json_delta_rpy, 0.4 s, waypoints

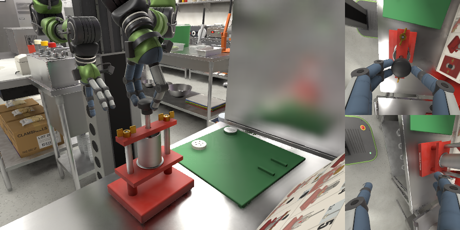R 223 -226 1038, 43 -1 -90, 90 -3 43, 126, tips 0 -75 146, 12 74 147, -12 74 147. L 481 -228 1128, 0 0 -100, 100 3 0, 36, tips 0 26 144, 12 -27 146, -12 -27 146. Camera 897 -526 1307, -68 62 -39, 67 74 -1

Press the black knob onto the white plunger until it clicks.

{"right": {"position": {"x": 0.4, "y": -0.2, "z": -0.7}, "index": {"index_x": 0.0, "index_y": -0.1, "index_z": 0.0}, "middle": {"middle_x": 0.0, "middle_y": -0.1, "middle_z": 0.0}}, "left": {"position": {"x": 0.7, "y": -0.4, "z": -1.1}, "rotation": {"roll": 0.0, "pitch": -0.2, "yaw": 0.0}, "grip": 0.43, "thumb": {"thumb_x": 0.0, "thumb_y": 10.0, "thumb_z": 1.3}, "index": {"index_x": 0.0, "index_y": -8.9, "index_z": 0.0}, "middle": {"middle_x": 0.0, "middle_y": -8.8, "middle_z": 0.1}}}
